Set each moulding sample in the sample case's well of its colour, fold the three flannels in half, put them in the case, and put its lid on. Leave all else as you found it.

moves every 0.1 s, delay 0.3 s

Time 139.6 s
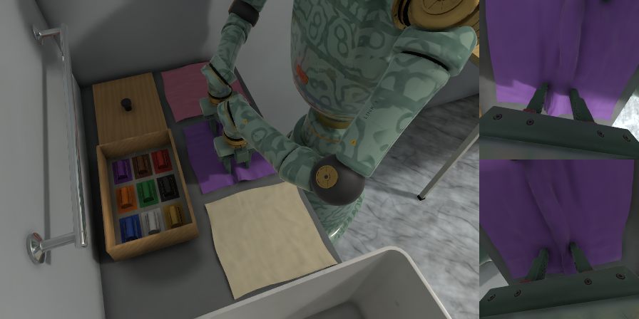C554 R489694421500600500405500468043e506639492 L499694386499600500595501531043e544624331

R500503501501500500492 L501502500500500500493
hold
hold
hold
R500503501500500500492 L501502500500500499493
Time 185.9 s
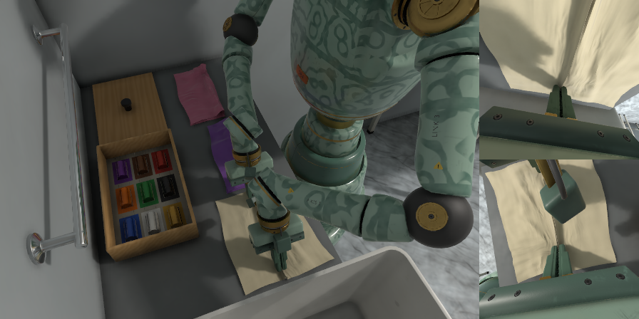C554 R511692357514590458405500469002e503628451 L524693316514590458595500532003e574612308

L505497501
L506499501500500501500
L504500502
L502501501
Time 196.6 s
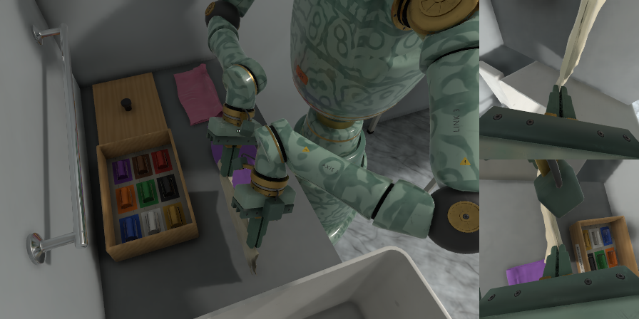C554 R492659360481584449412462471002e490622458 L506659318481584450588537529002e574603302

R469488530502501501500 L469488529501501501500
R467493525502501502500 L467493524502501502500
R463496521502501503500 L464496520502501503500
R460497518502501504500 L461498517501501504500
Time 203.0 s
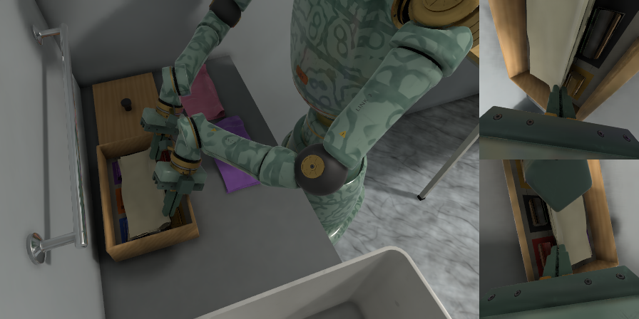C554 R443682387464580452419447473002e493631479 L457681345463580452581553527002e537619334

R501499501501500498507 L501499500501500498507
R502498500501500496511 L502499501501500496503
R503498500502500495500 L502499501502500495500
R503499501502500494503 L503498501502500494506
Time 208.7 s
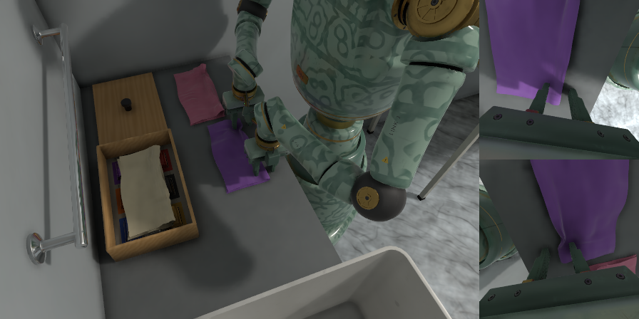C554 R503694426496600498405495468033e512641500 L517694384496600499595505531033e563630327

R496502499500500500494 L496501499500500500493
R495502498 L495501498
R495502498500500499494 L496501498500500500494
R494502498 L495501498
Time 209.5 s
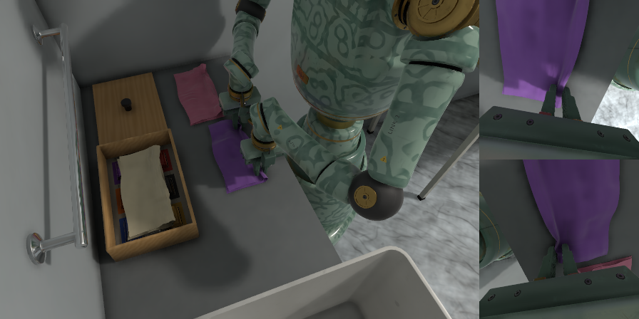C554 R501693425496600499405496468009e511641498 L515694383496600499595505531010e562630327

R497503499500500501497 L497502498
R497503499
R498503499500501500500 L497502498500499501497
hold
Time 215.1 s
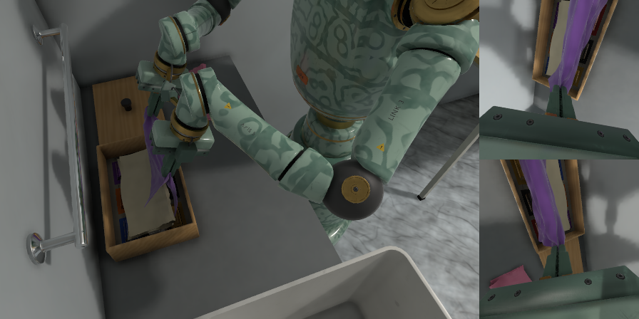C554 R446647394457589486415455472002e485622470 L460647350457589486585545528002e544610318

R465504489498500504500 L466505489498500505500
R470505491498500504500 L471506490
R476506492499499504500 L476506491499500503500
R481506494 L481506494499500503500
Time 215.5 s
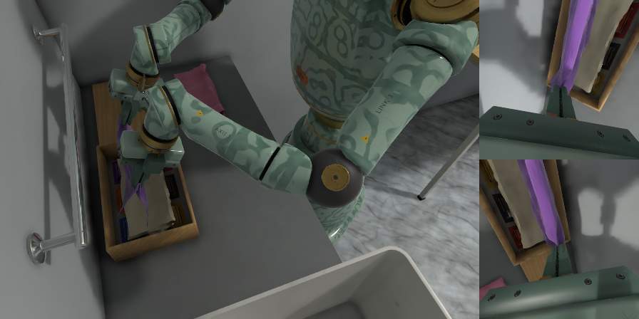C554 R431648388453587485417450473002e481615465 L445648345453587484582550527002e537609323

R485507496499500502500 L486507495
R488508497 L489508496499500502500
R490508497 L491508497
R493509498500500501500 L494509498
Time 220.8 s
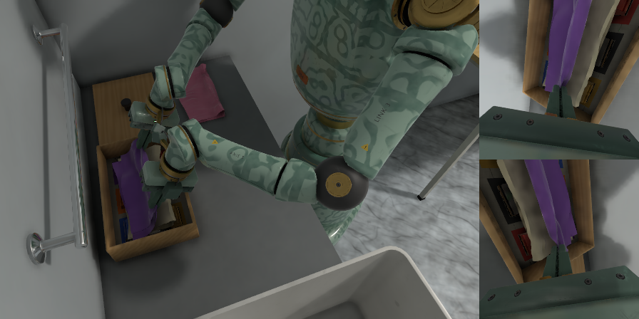C554 R435671389451586484419449473002e487623467 L449671346452586484582551527002e543619327

R496464499 L496464499500500499500
R502463500501501499500 L502463500500500499500
R505464502501501498500 L506464501501500498500
R509473503501500498500 L510473503501500497500
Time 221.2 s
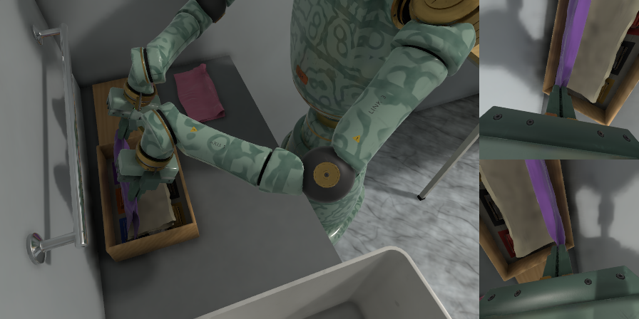C554 R428658387453587484418450472002e482616463 L442657344453587484582550527002e536613327

R516483505501500498500 L516483505501500497500
R531491510501500497500 L530490510500500497500
R545495514501500496500e509518513 L544494514501500497500
R549498517 L550498516501499497500
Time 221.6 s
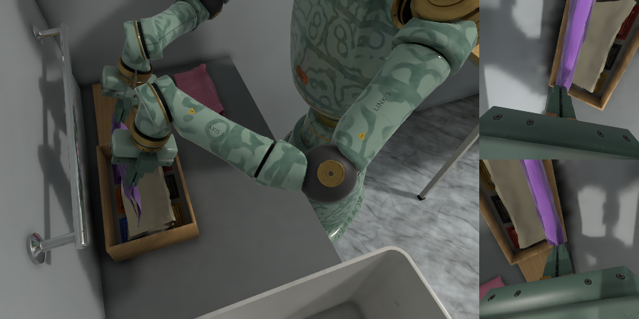C554 R432644389456588485416453472002e481614463 L446644345456589486584546528002e536607323

R547500517502500497500 L548501517501500497500
R543505516 L544506516501500497500
R539510515501501498500 L539510515
R531514512 L531514513500500498500
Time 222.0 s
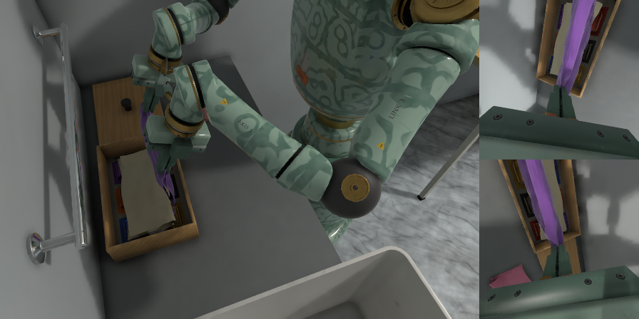C554 R450642394459590485415456471002e484620467 L463642351458590486585544529002e543609318

R522517509501500499500 L522517509
R512524506 L512524506
R504530504 L504529504
R501532503500500501500 L501531503500500501500
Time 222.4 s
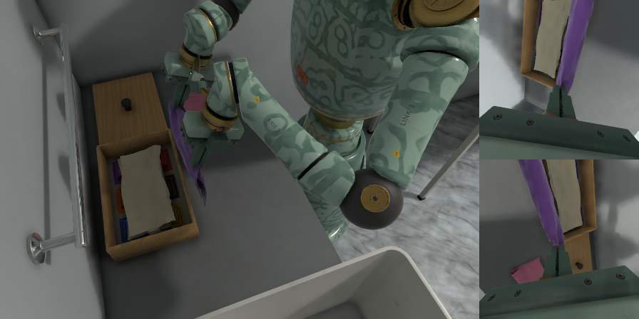C554 R464647400460591487414458471002e491628472 L478647357460591487586542528002e551611315

R501531503 L501531503
R503525503499500501500 L503526503499500502500
R505520503499500502500 L505519503499500502500
R508516504499500502500 L508515504499500502500
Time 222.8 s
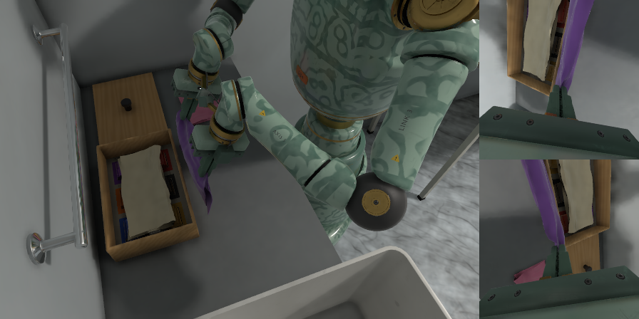C554 R466660401460591488414458471002e493631477 L480659358460591487586542529002e555616316

R510513505499500502500 L510513504499500502500
R513511505499500502500 L513512505500500503500
R514510505499500502500 L515510505
R517509506499500502500 L517508505499500502500
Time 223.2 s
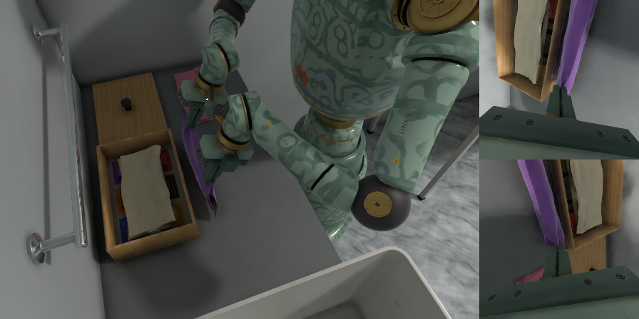C554 R469668403458590486415456472002e495633481 L483668360458590486585544528002e558620318

R519508507500500502500 L518508506499500502500
R519509507500500502500 L519509506499500502500
R518510506500500502500 L519510506
R518511506 L518511506499499501500
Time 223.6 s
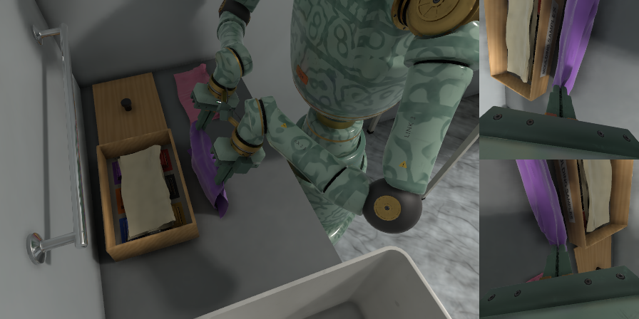C554 R476673406455588485416452472002e500636486 L490673362455588485583548528002e565623318

R517512506499500501500 L518512505499500501500
R517513506 L517512505500500501500
R516512505 L516513505500500501500
R515513505 L515514505
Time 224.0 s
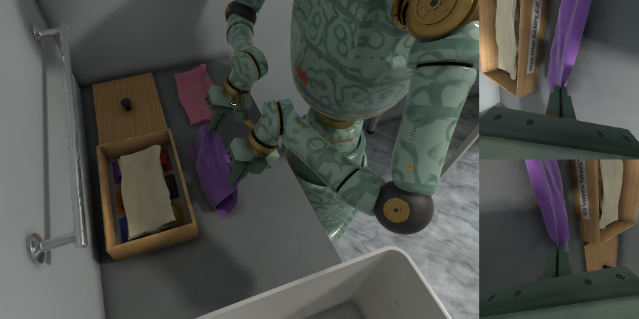C554 R483677408453587485417451472002e503638488 L497677364453587484583549527002e570625319

R514514505 L514513504
R513513505 L513513504
R511511504e502501503 L511511504
R510509503 L510509503
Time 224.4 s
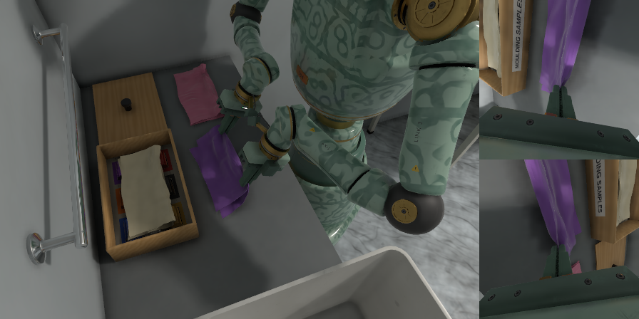C554 R490683410453587484418450473002e507640490 L504683367452587484582550527002e575626319

R509508503 L509508503
R508506503 L509507503
R507505503 L507505502
R505503502 Le500499499
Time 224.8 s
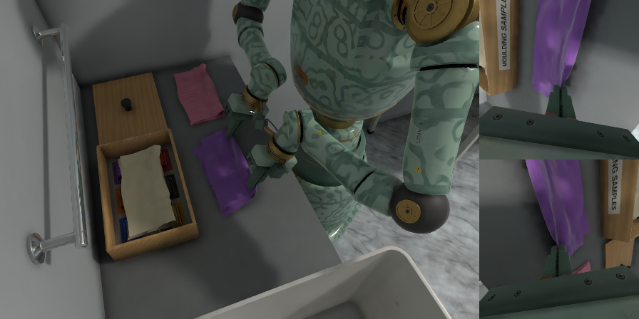C554 R495688412453587484418450473002e509641492 L509688368453587484582550527002e579628320

hold
L501500500
hold
R500499500500500500510
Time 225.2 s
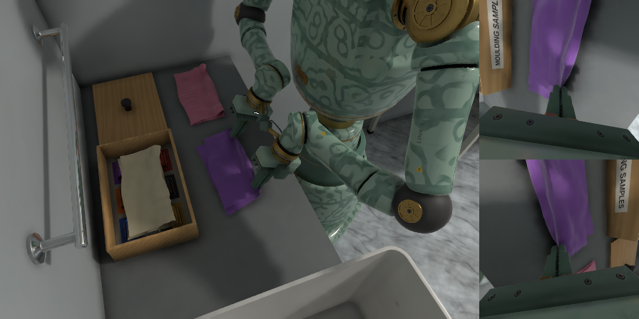C554 R497690412453587484418450473002e510642493 L511689369452587485582550527002e580628320

R501500500501500499500
R503501501501500498517
R504501502501500496500
R505500502502500495507
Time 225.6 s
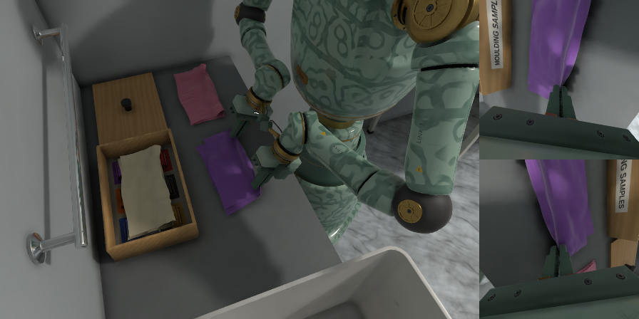C554 R497690412453587484417451473012e510642493 L511690369453587484582550527002e579628320

R507500502502500494500
R508500503502500493505
R509501504502500492500
R509500504503500492504
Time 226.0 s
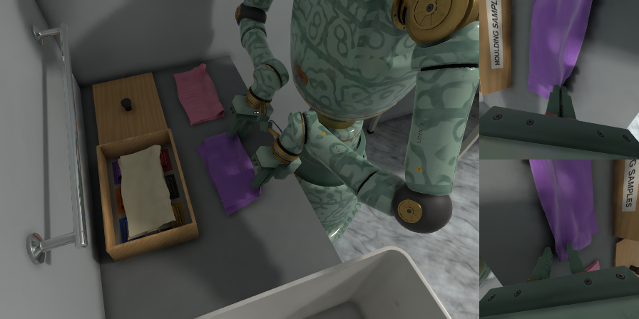C554 R499690413459590486415457471029e511642492 L511690369453587484582550527002e579628320

R509499503503500493500
R509498503502500494500
R508496503502500494500
R505494502502500493500
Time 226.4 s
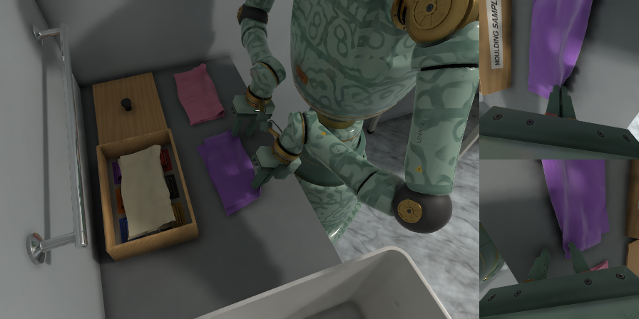C554 R503690415471595490410469470038e513643492 L511690369453587484582550527002e579628320

R501488500503500492500
R495484498503500492500e495498490
R488487495503500491500
R482493493504500490500
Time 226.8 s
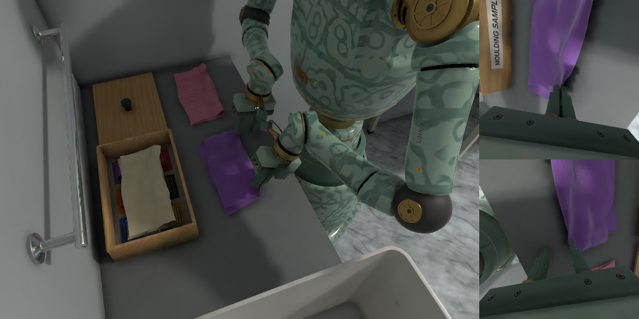C554 R505688416479598493407478469038e514643492 L511690369453587484582550527002e579628320

R476499488504500490500
R472503486503501490500
R474504487502501492500
R480504490502500494500
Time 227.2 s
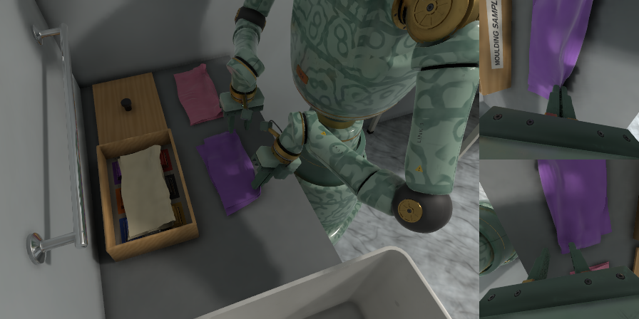C554 R498684412495600499405495468038e509641484 L511690369453587484582550527002e579628320

R487506493501500496500
R493507495501500498500
R496504498500500499500
R499501500
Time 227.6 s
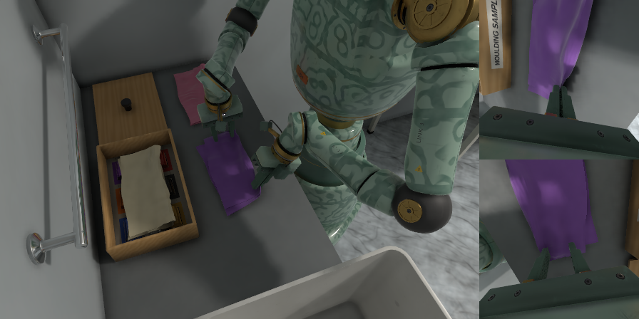C554 R489686408505600502405506469038e504638478 L511690369453587484582550527002e579628320

hold
hold
hold
R498502508
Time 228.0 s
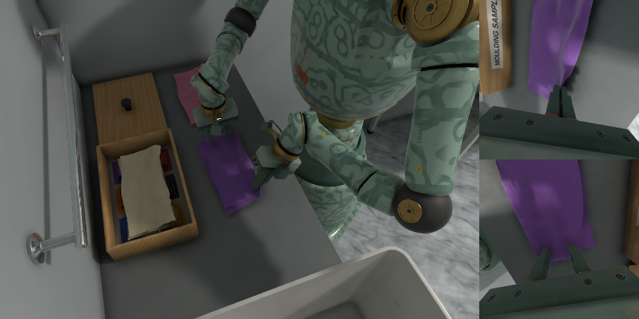C554 R488687407507600502405507469038e503637476 L511690369453587484582550527002e579628320

R495505517
R494505521
R494505519
R496505512
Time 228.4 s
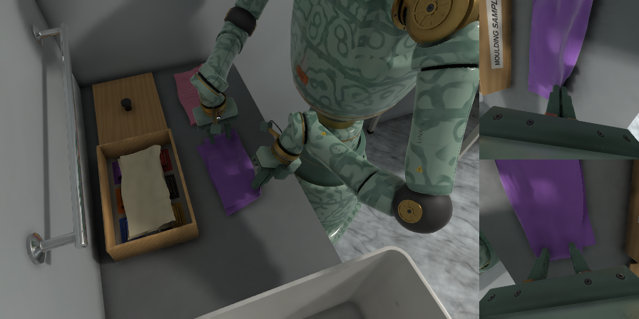C554 R487688409507600502405507469038e503638477 L511690369453587484582550527002e579628320

R499506505
R501506501
R501506500
R500505500
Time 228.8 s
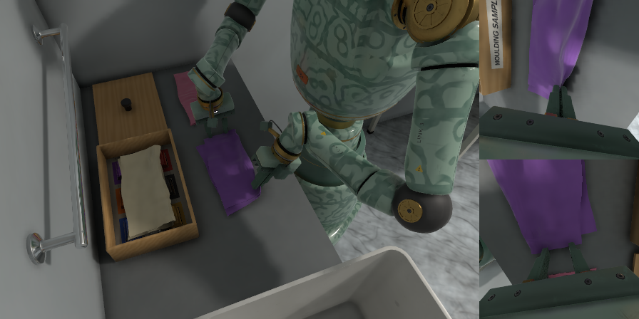C554 R485691416507600502405507469038e503638484 L511690369453587484582550527002e579628320

R500504499
R498503499
R496502498
R494502497500500500503
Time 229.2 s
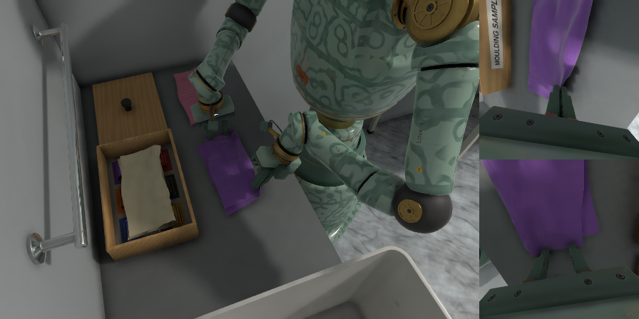C554 R485693416507600502405507469037e503638484 L511690369453587484582550527002e579628320

R493502497
R493502498
R493502498
R493502498
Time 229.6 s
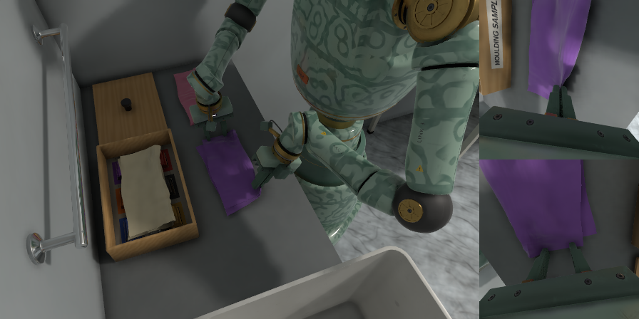C554 R483693415507600502405507469039e503638483 L511690369453587484582550527002e580628320

R493502498
R493502498
R492502498
R492502498
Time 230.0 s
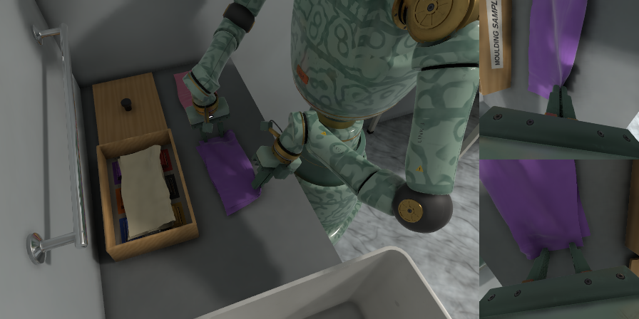C554 R482693414507600502405507468039e502637482 L511689369452587484582550527002e580628320

R493502499
hold
hold
hold
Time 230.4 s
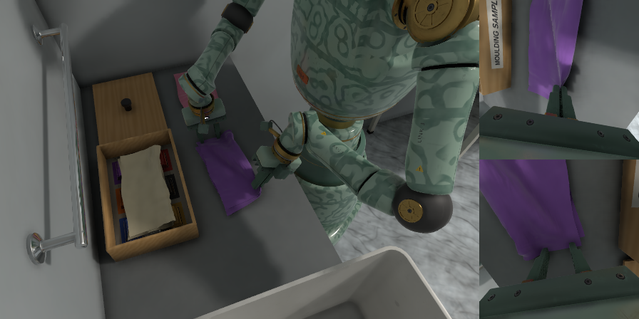C554 R479693413507600502405507468039e501636480 L511689369452587484582550527002e579628320

R498502500501500500500
R498499500
R499493501500500501500
R501488501500500501497
R504486500499500502500
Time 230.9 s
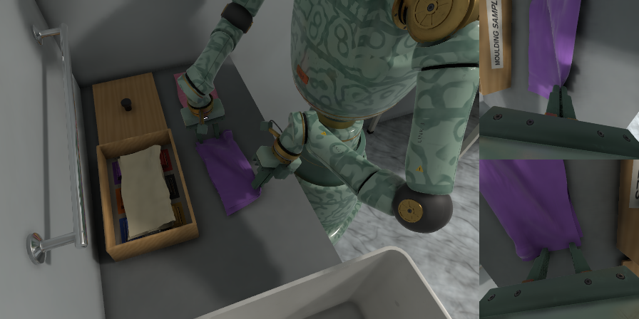C554 R479693413507600502405507468039e500636480 L511689369452587484582550527002e579628320

R510486498499500503500
R521488496499500503500
R527490495499500503500
R529494496499500503500e514509500
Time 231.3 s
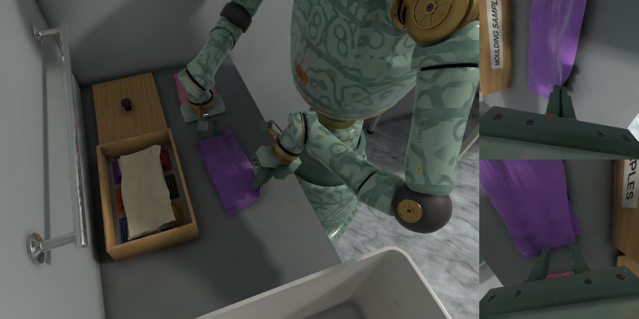C554 R479689413505600501405505468037e500636481 L511689369453587484582550527002e579628320

R527499496499500503503e515509500
R524505497499500503500e514507501
R519508498
R514509499500500501500
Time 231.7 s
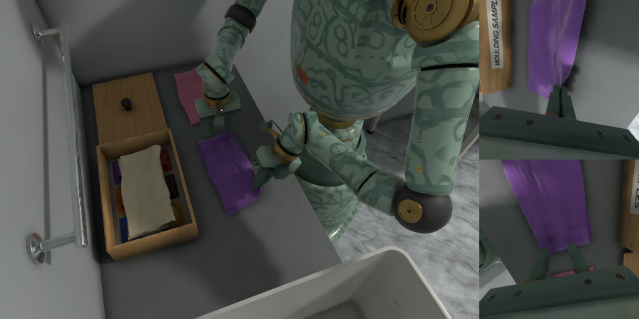C554 R489685411500600500405500468037e504639482 L511690369453587484582550527002e579628320

R507509500500500501500
R503509500
R500509501
R500508500
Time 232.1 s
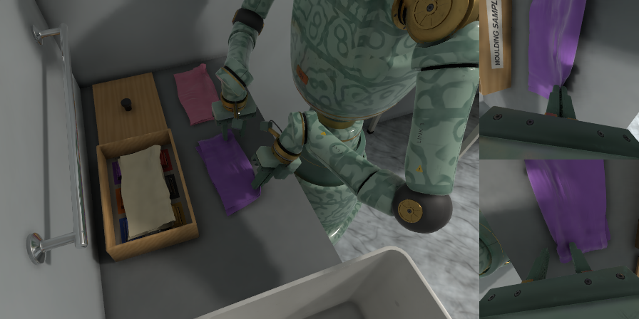C554 R498688410496600499405496468040e509641482 L511690369453587484582550527002e579628320

R500506500
R500504500
R500504501
R500504500
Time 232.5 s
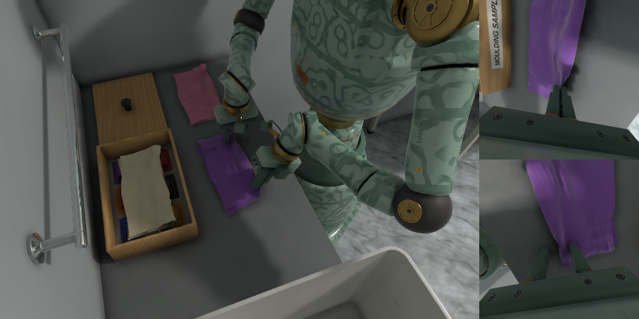C554 R498692410496600499405496468040e510641483 L511690369453587484582550527002e579628320

R500503500
R501502500
hold
hold
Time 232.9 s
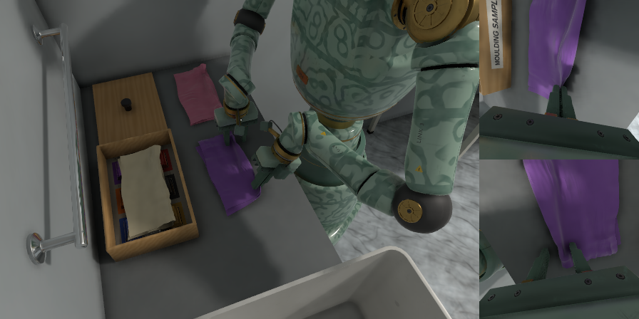C554 R498694410496600499405496468040e510642483 L511690369453587484582550527002e579628320

R498502499
R496502498
R494502498
R494502498500500501493
R494502498
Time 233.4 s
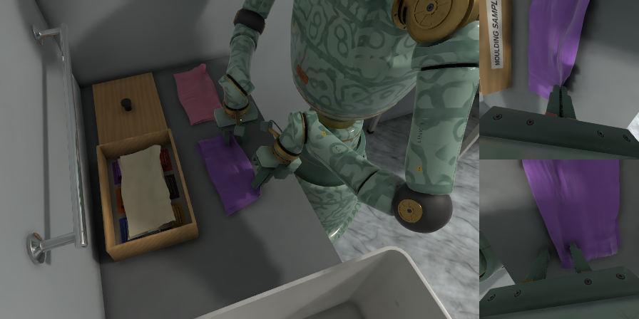C554 R498694410496600499405496468040e510641483 L511689369453587484582550527002e579628320

R496502498500501500494
R495502499
R496502499500500500494
R495502499
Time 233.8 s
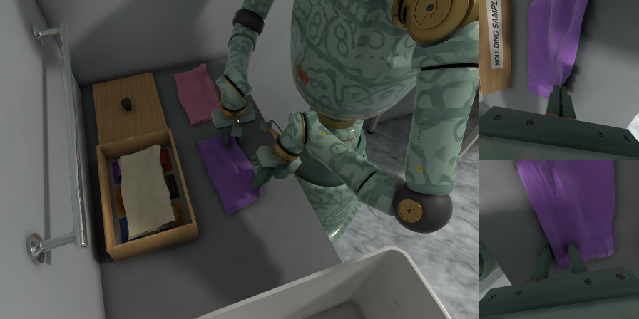C554 R496694409496600499405496468026e509641482 L511689369453587484582550527002e579628320

R496502499500500500494
R495502499
R495503499500500500495
R494503499
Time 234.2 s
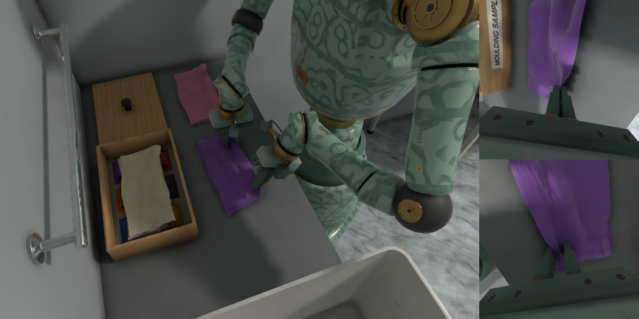C554 R494693408496600499405496468014e508641481 L511689369453587484582550527002e579628320

R494503499500500501496
R494503499
R495503499500501500497
hold
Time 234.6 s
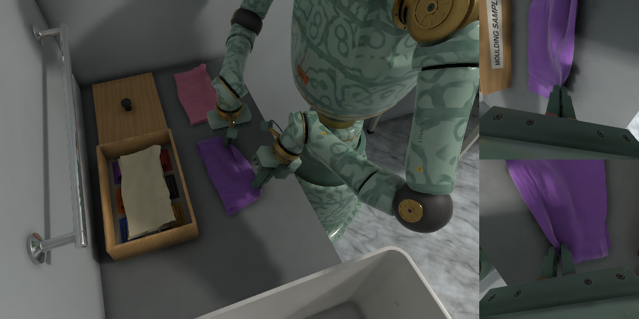C554 R493693408496600499405496468006e507640480 L511689369452587484582550527002e579628320

hold
hold
R498505499500500501497
hold
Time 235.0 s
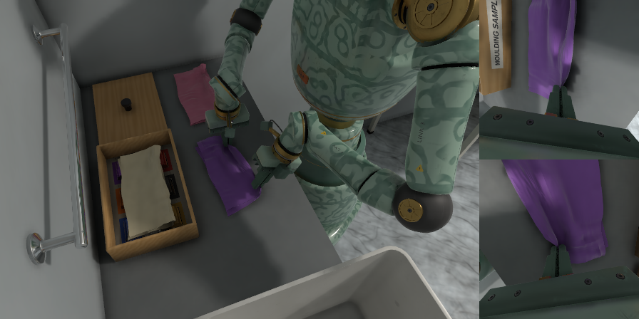C554 R492693408496600499405496468003e507640480 L511689369452587484582550527002e579628320

R501504499
hold
R501503499 L499499499
R501496499499500501500 L498495498500500498500
R502488499498500504500 L496490497501500496500
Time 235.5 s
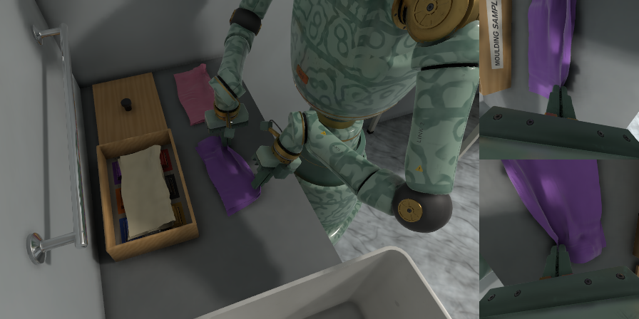C554 R492693408495600499405495468002e507640480 L511689369453587484582550527002e579628320

R500481500498501506500 L494485497502500496500
R498475500498501507500 L493481498502500496500
R496470499498500508500 L490477497501500496500
R494467498497500510500 L487472495501500496500
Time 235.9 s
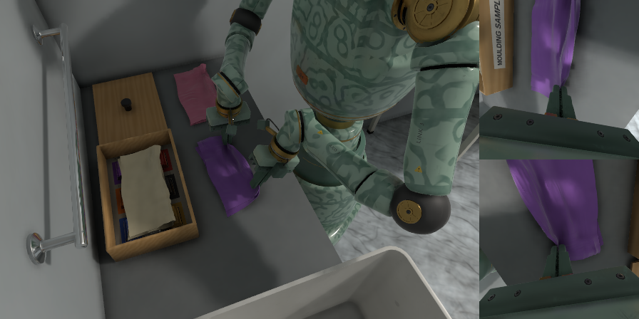C554 R492690407492600497406491468002e507640481 L510687368456588485584547528002e578627320

R492466497497500510500 L486469494501500497500
R491467497497500509500 L486468495501500497500
R491470497498500508500 L487471495
R492475497498500507500 L489476496500500498500
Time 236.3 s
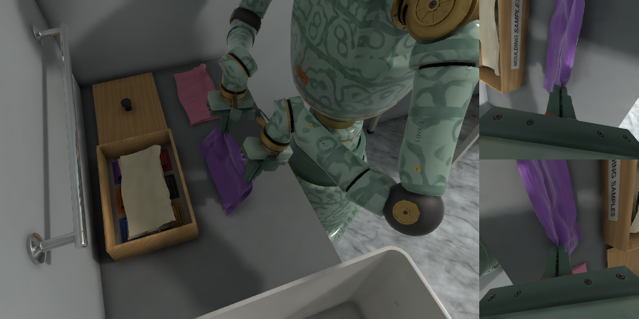C554 R489674407477597492408476470002e507640481 L504674366461591488587541529002e572624317

R492478497499500505500 L491479496
R493480497499500504500 L491480497
R493483498499500503500 L492482497
R494486498499500503500 L494485498
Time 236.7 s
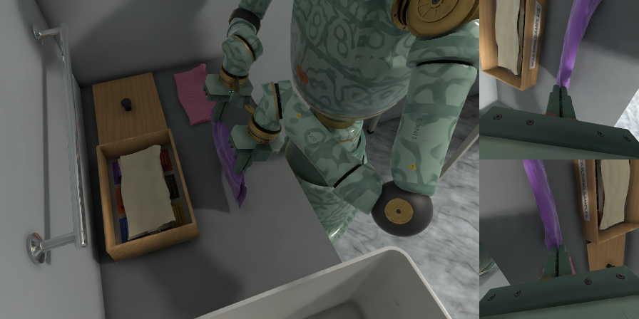C554 R486664406468594489411467470002e506640479 L500664364464592488588538529002e567622316

R497492499 L497492499
R499497500
hold
L500500500
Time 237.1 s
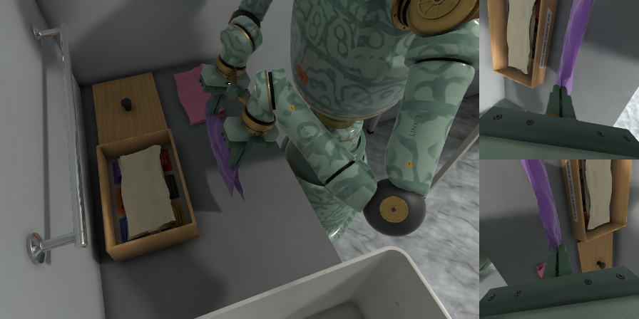C554 R483657405465593488412463471002e506639476 L497657363464592488588538529002e563619315

hold
hold
hold
hold
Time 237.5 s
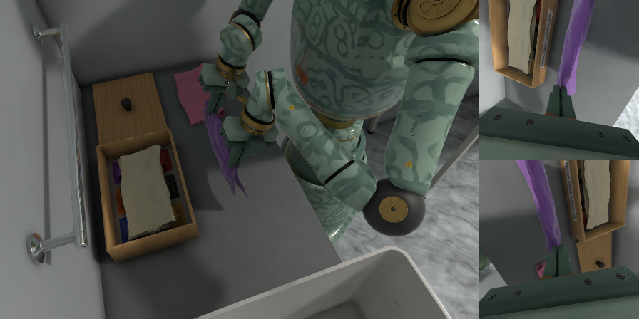C554 R483657405464593488412462471002e506639476 L497657363464592488588538529002e563619315

hold
hold
hold
hold
